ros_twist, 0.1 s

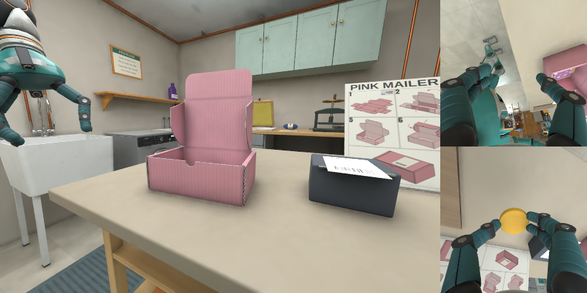R 448 -248 118, 13 9 -99, -37 93 3, 41, tips 0 -30 145, 12 29 146, -12 29 146. L 320 444 139, 1 -42 -91, 94 -30 14, 77, tips 0 48 145, 12 -46 147, -12 -47 146. Base. Head 26 10. Camera 186 40 159, 89 43 -17, 43 -90 0

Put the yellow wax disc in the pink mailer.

right_twist: {linear: {x: 0.016, y: 0.234, z: -0.005}, angular: {x: -0.02, y: 0.00, z: -0.42}}
right_gripper: {position: 0.027}
right_thumb: {thumb_x: 0.000, thumb_y: 0.000, thumb_z: 0.000}
right_index: {index_x: 0.000, index_y: 0.000, index_z: 0.000}
right_middle: {middle_x: 0.000, middle_y: 0.000, middle_z: 0.000}
left_twist: {linear: {x: 0.000, y: 0.000, z: 0.000}, angular: {x: 0.00, y: 0.00, z: 0.00}}
left_gripper: {position: 0.077}
left_thumb: {thumb_x: 0.000, thumb_y: 0.000, thumb_z: 0.000}
left_index: {index_x: 0.000, index_y: 0.000, index_z: 0.000}
left_middle: {middle_x: 0.000, middle_y: 0.000, middle_z: 0.000}
cmd_vel: {linear: {x: 0.000, y: 0.000}, angular: {z: 0.00}}
head: {pan: 0.00, tilt: 0.00}
